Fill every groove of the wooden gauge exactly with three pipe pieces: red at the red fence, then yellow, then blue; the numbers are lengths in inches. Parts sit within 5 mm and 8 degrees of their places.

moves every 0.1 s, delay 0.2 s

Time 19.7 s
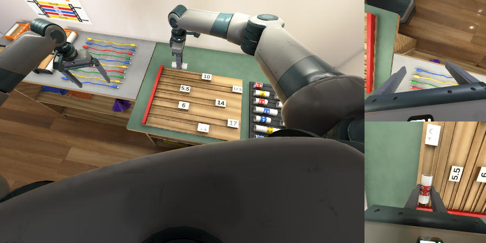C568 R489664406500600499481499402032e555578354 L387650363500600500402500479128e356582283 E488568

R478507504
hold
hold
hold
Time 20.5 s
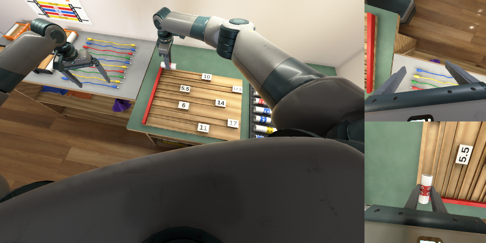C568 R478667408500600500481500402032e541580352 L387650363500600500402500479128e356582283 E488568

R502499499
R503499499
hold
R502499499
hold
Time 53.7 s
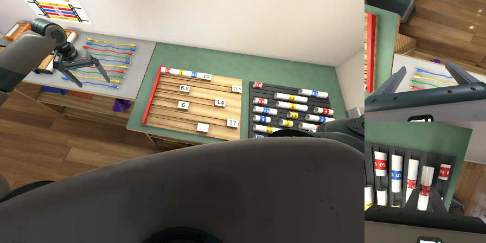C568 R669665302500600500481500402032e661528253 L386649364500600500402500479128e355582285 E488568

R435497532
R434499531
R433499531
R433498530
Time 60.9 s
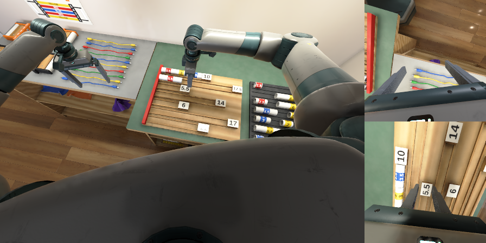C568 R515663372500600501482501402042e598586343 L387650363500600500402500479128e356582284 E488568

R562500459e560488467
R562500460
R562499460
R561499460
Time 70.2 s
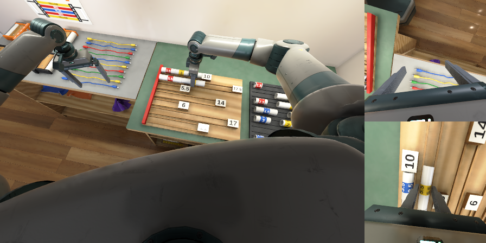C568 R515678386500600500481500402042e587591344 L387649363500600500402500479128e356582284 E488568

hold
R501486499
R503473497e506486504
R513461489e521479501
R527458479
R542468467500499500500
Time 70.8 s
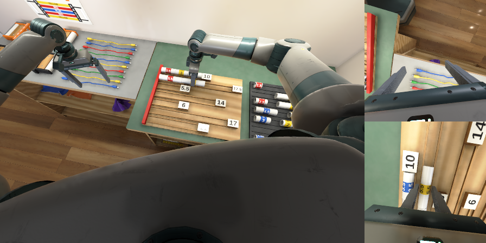C568 R516673386500600500481500402042e590587345 L387650363500600500402500479128e356582283 E488568

R552479460
R557491456
R559496455
R559499454499499500500
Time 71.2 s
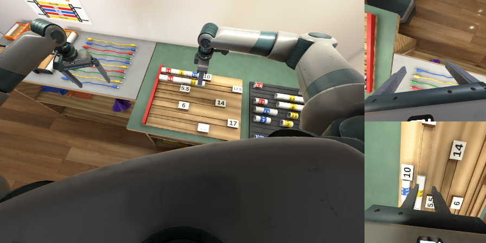C568 R529663376500600501481501402042e608583339 L387650363500600500402500479128e356582284 E488568

R560500454
R560500454
R560500454
R559499453
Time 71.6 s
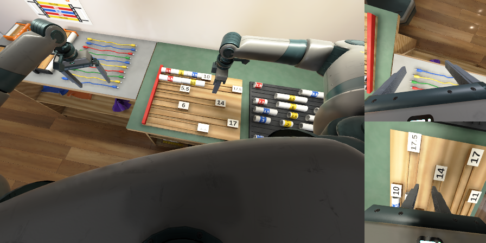C568 R548663361500600501482501402042e627579325 L387650363500600500402500479128e355582284 E488568

R559499454
R558499454
R558499454
R558499454
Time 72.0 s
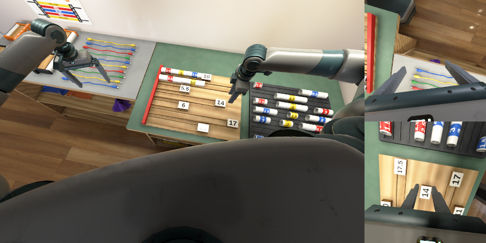C568 R568663347500600501482501402042e643572309 L387650363500600500402500479128e355582284 E488568

R559499454
R558499454
R558499454
R558499454
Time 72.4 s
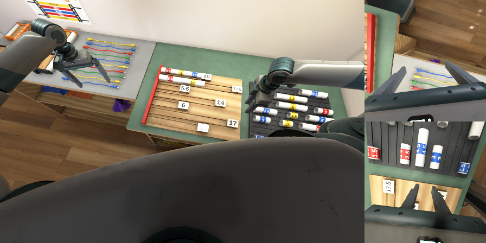C568 R587663332500600500482500402042e655560290 L387650363500600500402500479128e355582284 E488568

R558499454
R558499454e511455450
R558499454e507456452
R559499455e503459455
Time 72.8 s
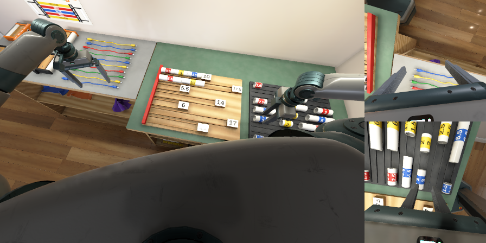C568 R606663317500600500482500402042e661544273 L387650364500600500402500479128e355582284 E488568

R559500454e500461459
R558503455e498465466
R555506456e497471474
R545508464
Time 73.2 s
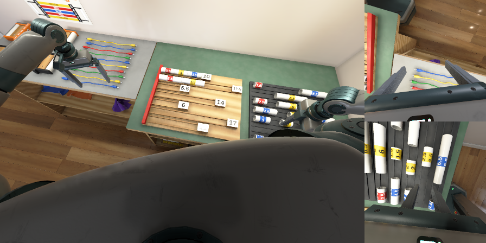C568 R626663303500600500482500402042e662530258 L387649364500600500402500479128e355582285 E488568

R534509473
R520507484
hold
hold
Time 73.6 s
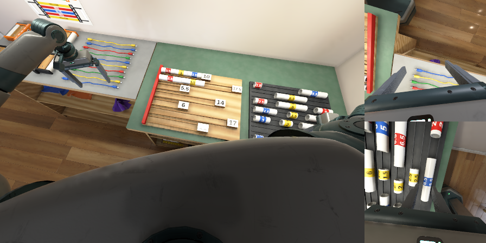C568 R640666292500600500482500402042e661525254 L387650364500600500402500479128e355582285 E488568

hold
hold
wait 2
R498499499
hold
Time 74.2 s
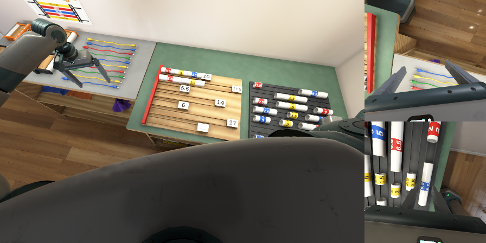C568 R642667290500600500482500402042e661525254 L387650364500600500402500479128e355582285 E488568

R498499499
hold
hold
R499508499500501500500
R498517499
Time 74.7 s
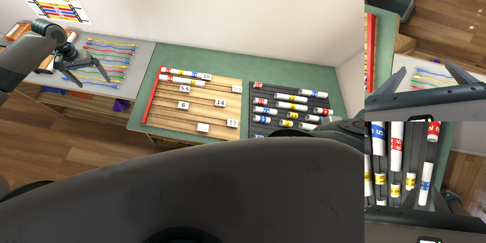C568 R642667290500600500482500402042e661525254 L387650364500600500402500479128e355582285 E488568

R498524499
R499525499
R500521499
R500515499
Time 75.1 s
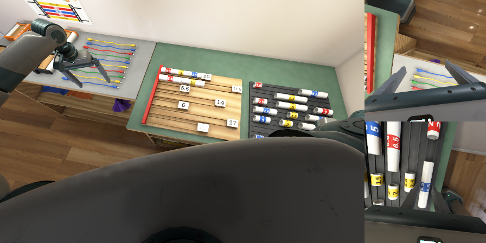C568 R641674290500600500482500402042e662530258 L387650364500600500402500479128e355582285 E488568

hold
hold
R499500499
R499500499500500500480
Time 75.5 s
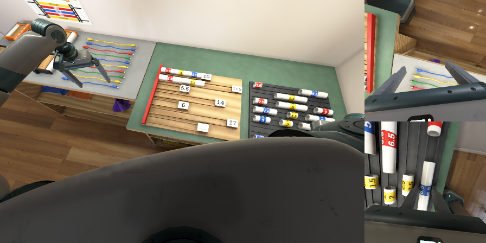C568 R641678290500600500481500402042e662534260 L387650364500600500402500479128e355582285 E488568

hold
hold
hold
hold
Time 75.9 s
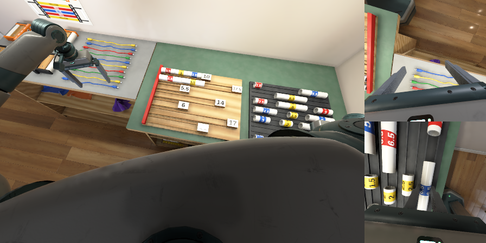C568 R641678290500600500481500402032e662534260 L387650364500600500402500479128e355582285 E488568

hold
R499488499
R498476500e499484484
R490463508e498479482
R480458519501501500500
R467465531
R458477540
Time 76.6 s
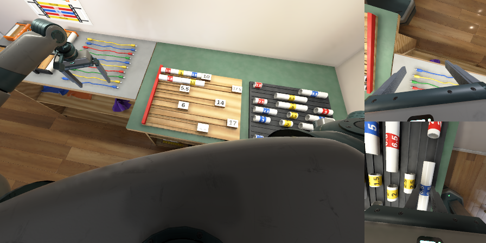C568 R640670292500600500481500402032e661528256 L387650364500600500402500479128e355582285 E488568

R453489546
R451495549
R451498549
R450499548
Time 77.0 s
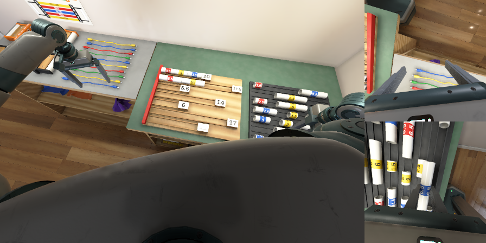C568 R627663305500600500481500402032e662534262 L387650364500600500402500479128e355582285 E488568

R450499547
R450498548
R450498548
R450498549
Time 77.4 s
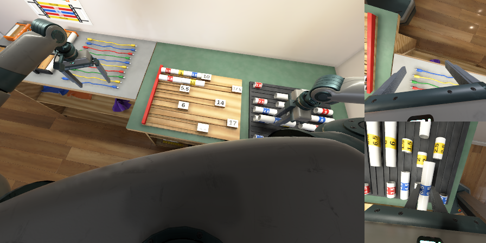C568 R610663321500600500481500402032e660547276 L387650364500600500402500479128e355582284 E488568

R450499548
R451499548e474537554
R451499548e470533555
R451498548
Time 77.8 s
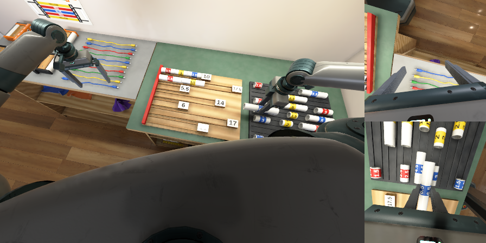C568 R594663338500600500481500402032e654561293 L387650364500600500402500479128e355582284 E488568

R450498549
R450498548
R450499548
R451499548
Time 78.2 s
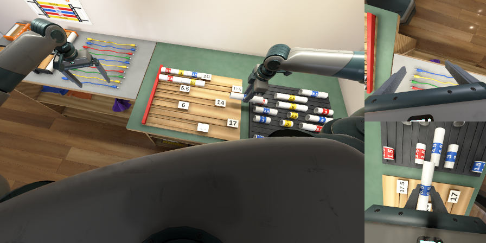C568 R578663354500600500481500402032e643570310 L387650363500600500402500479128e355582284 E488568

R452503547
R454506545
R462509536
R472509526e468511524
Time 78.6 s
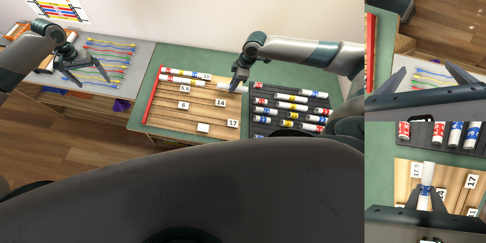C568 R562664370500600499481499402032e628577325 L387650363500600500402500479128e355582284 E488568

R485506514e481505514
R493502506
hold
hold
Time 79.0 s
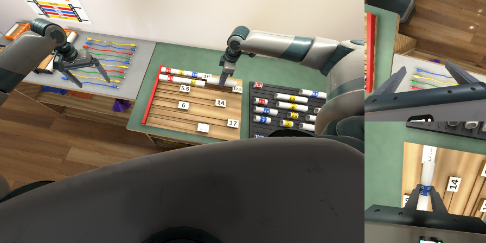C568 R553667379500600500481500402032e621580330 L387650363500600500402500479128e356582283 E488568

hold
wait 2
R501499499
hold
hold
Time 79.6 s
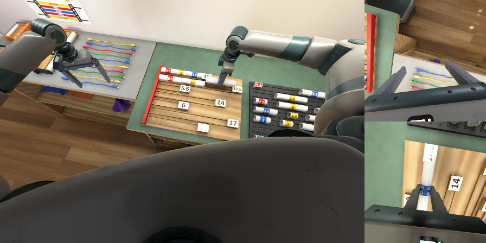C568 R553667379500600500481500402032e621580330 L387650363500600500402500479128e355582284 E488568

R501505498
R500511498
R498514498
R496513499
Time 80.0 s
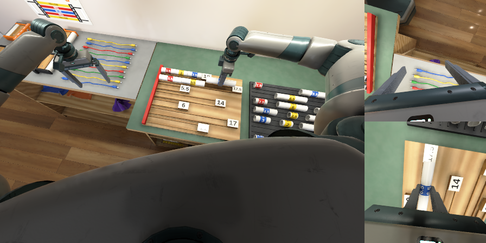C568 R553668379500600500481500402032e621581330 L387650363500600500402500479128e355582284 E488568

R497513500
R498514500
R500515499
R500513499
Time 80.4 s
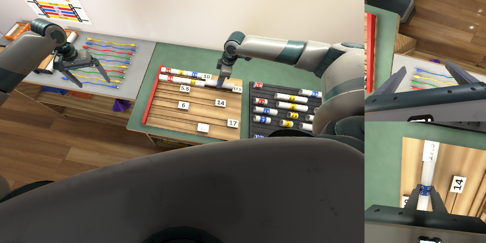C568 R552673379500600500481500402032e619583330 L387650363500600500402500479128e355582284 E488568

R500510499
R500507499500500500510
hold
hold
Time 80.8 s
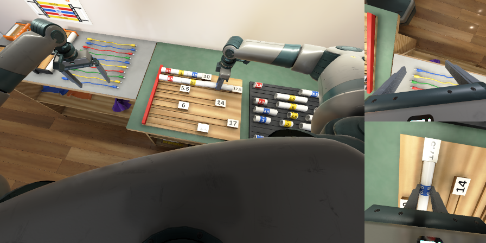C568 R552678379500600500481500402041e618585330 L387650363500600500402500479128e355582284 E488568

hold
hold
hold
hold
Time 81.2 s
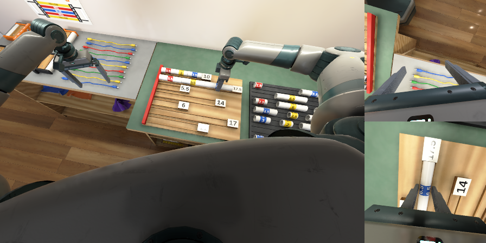C568 R552678379500600500481500402042e618586330 L387650363500600500402500479128e355582284 E488568

R500487499
R502475498
R512462491
R525458482
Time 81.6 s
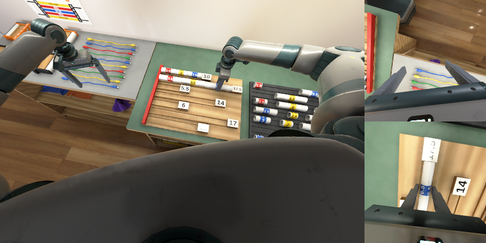C568 R552675379500600500481500402042e619584330 L387650363500600500402500479128e355582284 E488568

R540466471500499500500
R549478463
R555490458
R557496457499499500500e544477456
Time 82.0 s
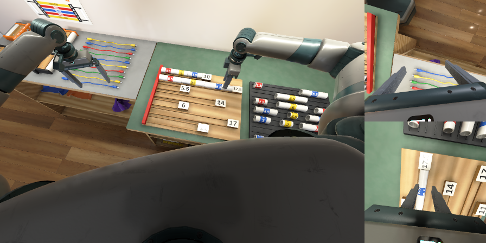C568 R563664371500600501481501402042e631577323 L387650363500600500402500479128e355582284 E488568

R557498457e541474455
R557499457
R557499457
R557499457
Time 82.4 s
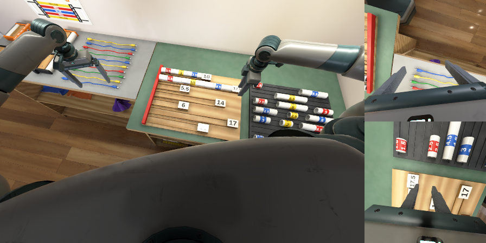C568 R582663358500600500482500402042e645568307 L387650363500600500402500479128e355582284 E488568

R557499457
R557499457
R557499457
R557499456
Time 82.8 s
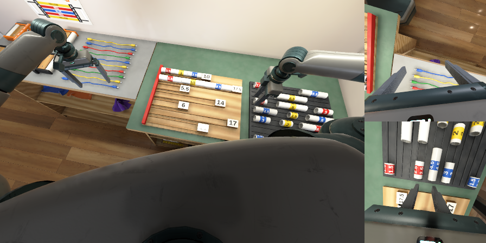C568 R601663344500600500482500402042e655558290 L387650363500600500402500479128e355582284 E488568

R557498457
R557498457
R557499457
R557499457e505466461
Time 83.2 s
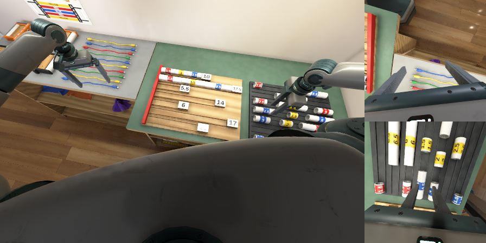C568 R620663330500600500482500402042e661546274 L387650364500600500402500479128e355582284 E488568

R557499457e503469462
R557498457
R557498457
R557498457
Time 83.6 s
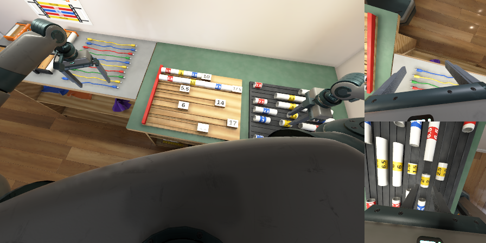C568 R639663316500600500482500402042e662534262 L387650364500600500402500479128e355582284 E488568

R557499457
R557499457
R557499457e497486478
R557500457e498492478
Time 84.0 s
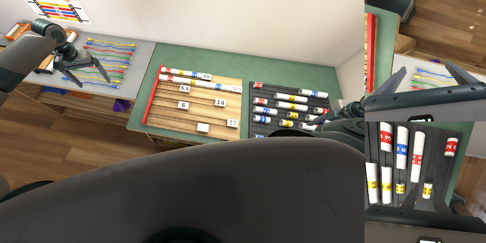C568 R658663302500600500482500402042e661526253 L387650364500600500402500479128e355582285 E488568

R556502458e499499478
R553506460
R544509467
R532510475
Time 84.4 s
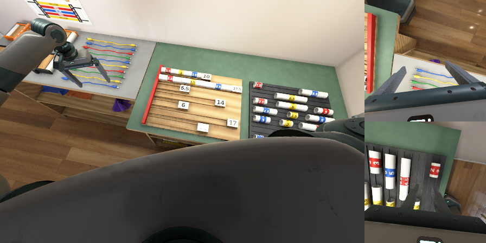C568 R676664289500600500482500402042e661525246 L387649364500600500402500479128e355582285 E488568

R518506485
R508503492
R502500497
hold
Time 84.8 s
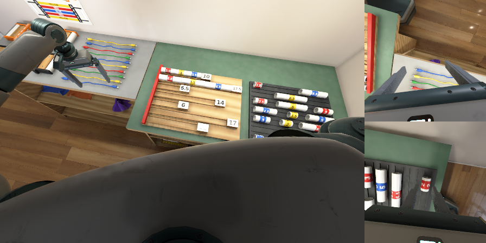C568 R685667283500600500482500402042e661527244 L386649364500600500402500479128e355582285 E488568

hold
R500508499
R500517499500501500500
R500524499
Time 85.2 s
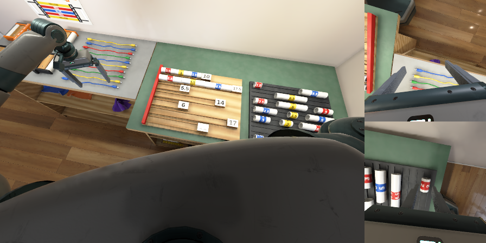C568 R685667282500600500482500402042e661528244 L387649364500600500402500479128e355582285 E488568

R500525499
R499520500
R499514499
R499507499
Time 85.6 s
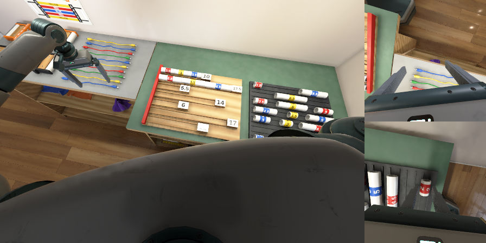C568 R685676282500600500481500402042e662534248 L386649364500600500402500479128e355582285 E488568

hold
hold
R500499499500500500480
hold
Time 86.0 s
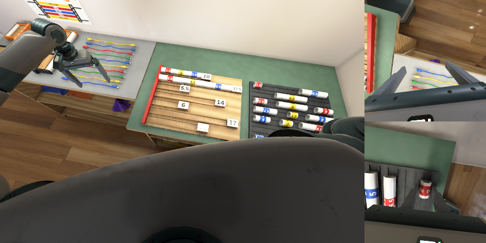C568 R685678282500600500481500402042e662535250 L386649364500600500402500479128e355582285 E488568

hold
R499499499
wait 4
R498499499
hold
hold
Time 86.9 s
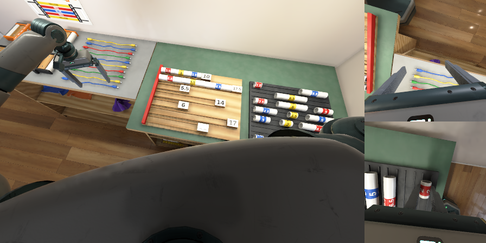C568 R685678282500600500481499402032e662535250 L386649364500600500402500479128e355582285 E488568

hold
R499487499
R497474500
R485461505
R470458511
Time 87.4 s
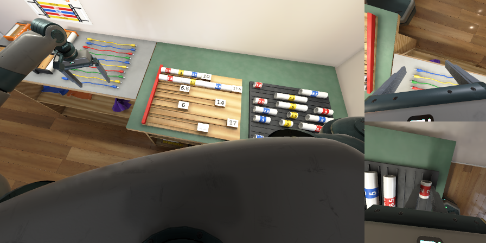C568 R685676282500600500481500402032e662533248 L386649364500600500402500479128e355582285 E488568

R454466520501501500500
R443479525
R436491529
R434497530e501502518
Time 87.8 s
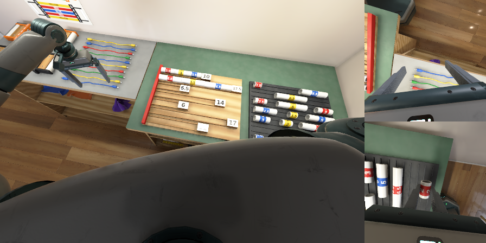C568 R675664287500600500481500402032e660522247 L386649364500600500402500479128e355582285 E488568

R434499530e503511515
R434499529
R434498529
R433499529500500500500
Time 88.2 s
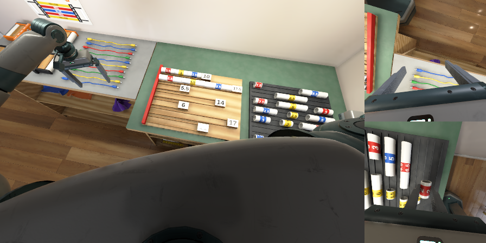C568 R654663297500600500481500402032e661524252 L387650364500600500402500479128e355582285 E488568

R434499530
R434499530
R434499529
R434499528
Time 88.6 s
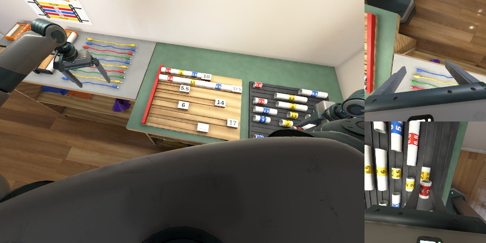C568 R632663307500600500481500402032e662533261 L387650364500600500402500479128e355582285 E488568

R434499528
R434499529
R434499529
R434499529
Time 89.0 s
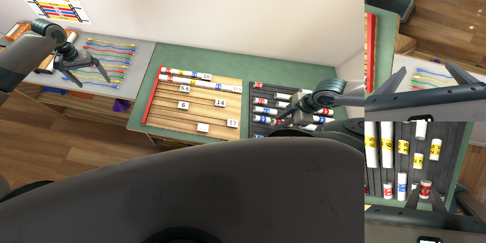C568 R610663317500600500481500402032e661546274 L387650364500600500402500479128e355582285 E488568

R434499529
R434499529e472543559
R434499529e467541560
R434498530
